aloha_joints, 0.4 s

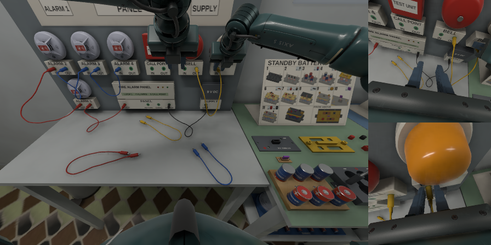R joints 110 29 -95 79 -109 70 55, 664 -144 250, 71 0 -71, -1 -100 -1, 21. L joints 134 17 -106 96 -93 74 79, 531 25 299, 71 0 -71, 0 -100 0, 28. Torso joints 255. Base. Head 0 40. Camera 114 0 413, 77 0 -64, 0 -100 0
[2.338, 0.301, -1.859, 1.674, -1.618, 1.284, 1.380, 0.26, 1.928, 0.499, -1.654, 1.374, -1.899, 1.224, 0.960, 0.19, 0.255, 0.000, 0.000, 0.000, 0.001, 0.697]

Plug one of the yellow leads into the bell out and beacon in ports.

[2.334, 0.311, -1.863, 1.688, -1.626, 1.280, 1.386, 0.26, 1.931, 0.503, -1.653, 1.387, -1.905, 1.223, 0.969, 0.25, 0.255, 0.000, 0.000, 0.000, 0.001, 0.697]
